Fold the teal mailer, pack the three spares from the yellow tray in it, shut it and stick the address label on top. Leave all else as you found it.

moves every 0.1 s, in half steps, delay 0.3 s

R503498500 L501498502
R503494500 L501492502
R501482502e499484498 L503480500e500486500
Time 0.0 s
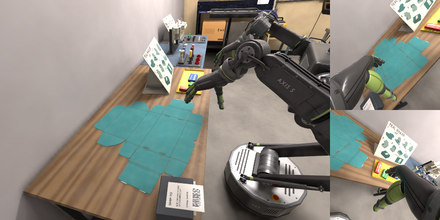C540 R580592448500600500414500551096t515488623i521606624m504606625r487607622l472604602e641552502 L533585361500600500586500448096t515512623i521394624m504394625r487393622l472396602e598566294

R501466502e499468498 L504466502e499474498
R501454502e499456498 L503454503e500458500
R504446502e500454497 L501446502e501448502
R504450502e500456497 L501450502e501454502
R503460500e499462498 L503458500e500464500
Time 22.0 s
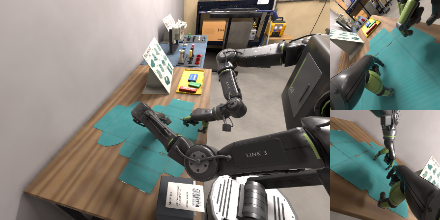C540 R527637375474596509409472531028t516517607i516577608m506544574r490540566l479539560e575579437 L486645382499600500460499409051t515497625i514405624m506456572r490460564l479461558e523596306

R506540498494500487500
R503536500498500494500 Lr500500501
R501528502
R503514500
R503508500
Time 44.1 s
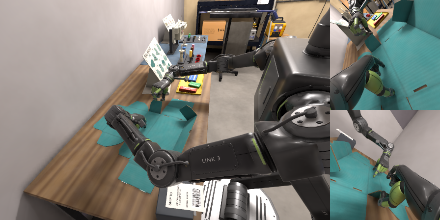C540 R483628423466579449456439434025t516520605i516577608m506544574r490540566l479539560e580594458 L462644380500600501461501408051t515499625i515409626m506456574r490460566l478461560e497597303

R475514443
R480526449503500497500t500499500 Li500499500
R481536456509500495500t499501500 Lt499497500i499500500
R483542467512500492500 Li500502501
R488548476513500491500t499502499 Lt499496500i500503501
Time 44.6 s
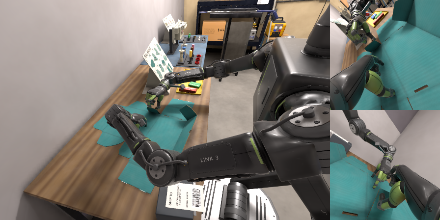C540 R476630407463575445459434437032t517514608i516577608m506544574r490540566l479539560e575599452 L461645380499600499461499408057t516501624i515400624m506456574r490460566l478461560e497597304

R494532487510500494500t500502499 Li500505501
R500508497t500502499 L503520497494500502500t499495500i500506501
R509480516498500501500t500502499 Li501507501
R517454535 Lt499494500i501508502
R523450554502500499500 Li501509502
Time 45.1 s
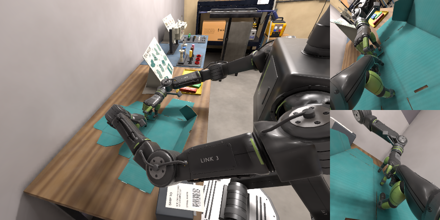C540 R473639400469582453455443431030t516516607i516577608m506544574r490540566l479539560e569600448 L462645380499600500461499408057t515501624i514401624m506456574r490460566l478461560e497597304

R528466563506500495500 L503516495t499494501i501510503
R530486569512500492500 L507484486494498502500i501511502
R531494568517500489500t499496503i499504504 L512444477496494501500t501497500i501511501
R533466545521496488500t500492512i499512516 L524416461504486502500t502494494i500510489
R537432516524492488500t499486517i499512517 L540418442511478501500t502490485i500508484
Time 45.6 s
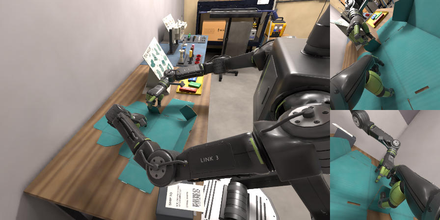C540 R479631413470584455453446430028t516518606i516577608m506544574r490540566l479539560e574594455 L462644380499600500461499408051t514496624i514404625m506456574r490460566l478461560e497597304

R536428475525492486500t500489514 L553438423514474498500t501491483i501507483
R529448439524492485500t501492507i501503503 L556454418516472497500t499497490i500501492e530512378
R518478416522490486500t501498502 L557462415516472497500t499499496i500501498
R509504408524490488500t500498500 L558466417516472497500t500493499i501506499m500500499r500500499l501500499
R504530412524490488500t499499500i500501500 L563472420516472497500t500498498i500502499m500501500r499500500
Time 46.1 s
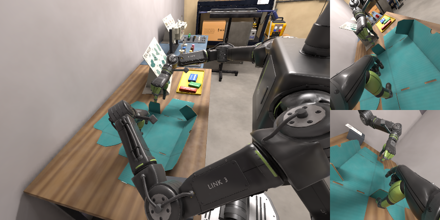C540 R488620418483595473452468418049t515504623i515591625m506544574r490540566l479539560e579581464 L471627366498600506478506403030t517484610i516422609m506456574r490460566l478461560e499599282

R504548421524492488500 L570478425516472497500t500495499i501505498m500500499r500500499
R501566436524492488500 L579490433514472498500t500502499i500498500m500500501r500500501
R498576454522490489500 L586502440514472498500
R498572473515494493500 L585518454514474498500l500500501
R501558486 L578532468513476497500i500499500e557430431
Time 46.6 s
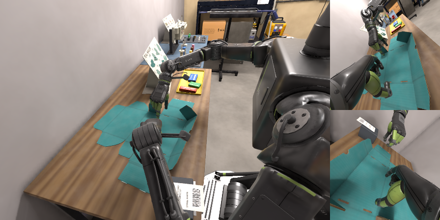C540 R490627396497600494457493410052t515501624i515592625m506544574r490540566l479539560e567574459 L488619345495598520505521402024t516480607i516426608m506457574r490460566l479461559e513597248

R502544496 L562550484513478497500e544462460
R502534499500500500500 L538572499512480498500e549528487
R503524500 L512578508507486499500
L492566512
L486542512
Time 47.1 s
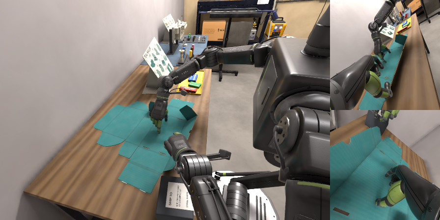C540 R489643390501600502460503408051t515501624i516591625m506544574r490540566l479539560e559580451 L507629336490595531527532409027t516483607i516424608m506456574r490460567l479461560e532583226

Ri500503500 L491518505
R504522505i499504500 L497504500500500500500
hold
Ri499505500
L494500500
